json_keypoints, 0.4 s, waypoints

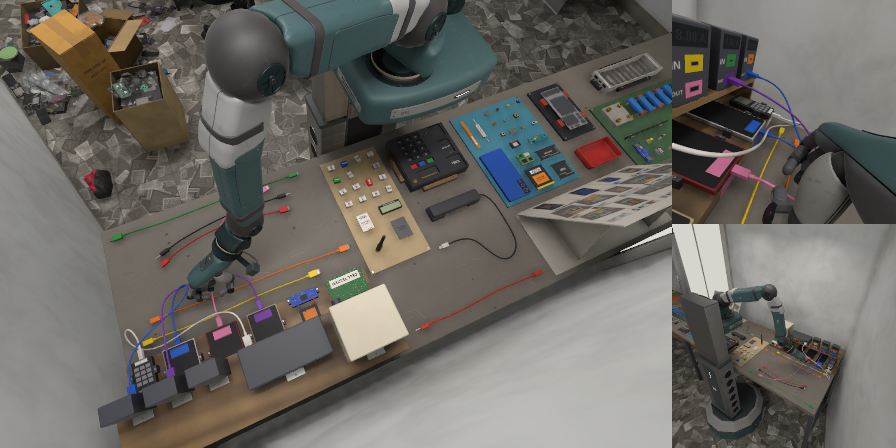R 283 -535 861, 39 -11 -92, -11 -99 8, 8, tips 18 31 107, 18 64 108, 6 43 74. Base. Camera 519 -356 1690, -33 18 -93, 40 92 3
{"arm": {"points": [236.4, -521.7, 970.6, 284.2, -521.4, 859.7, 281.2, -548.8, 861.8], "thumb": [17.5, 30.8, 106.6], "index": [17.6, 63.7, 107.6], "middle": [5.9, 43.4, 74.4]}, "base": [0.0, 0.0, 0.000]}

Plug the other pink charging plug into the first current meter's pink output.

{"arm": {"points": [198.5, -475.6, 994.9, 219.5, -477.5, 876.0, 221.6, -504.4, 879.9], "thumb": [17.7, 30.7, 106.6], "index": [17.6, 63.5, 107.5], "middle": [5.8, 43.3, 74.1]}}
